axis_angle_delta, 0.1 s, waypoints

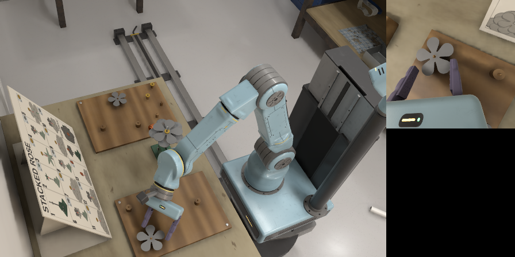R 584 118 28, 60 47 -64, 61 -80 -2, 67. Camera 799 595 1166, -34 -52 -79, -90 41 11

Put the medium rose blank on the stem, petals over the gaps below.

position: 0.0 0.0 -0.3; rotation: -0.05 0.66 0.75 0.1
